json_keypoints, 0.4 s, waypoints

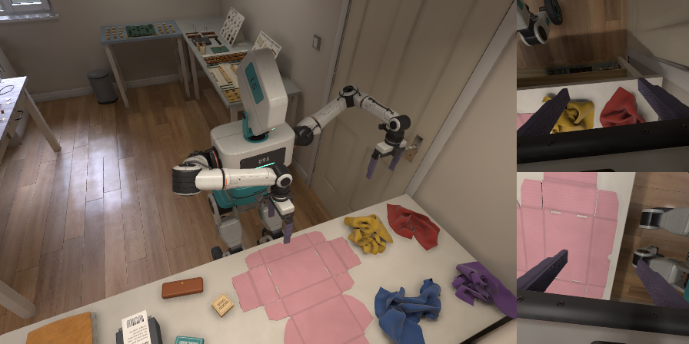R 368 -38 158, 9 0 -100, -99 6 -9, 128. L 308 528 179, 4 0 -100, 1 100 0, 128. Base. Camera 895 -398 1054, -65 32 -69, 43 90 2
{"right": {"points": [357.9, -37.8, 277.2, 441.8, -42.6, 164.0, 294.6, -33.8, 151.3]}, "left": {"points": [303.4, 528.5, 298.9, 308.9, 602.3, 178.9, 307.8, 454.3, 179.1]}, "base": [0.0, 0.0, 0.000]}

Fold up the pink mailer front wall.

{"right": {"points": [358.2, -38.0, 277.4, 442.1, -42.8, 164.2, 294.9, -34.1, 151.4]}, "left": {"points": [378.1, 455.8, 297.1, 443.8, 517.0, 188.4, 424.1, 370.4, 194.8]}}
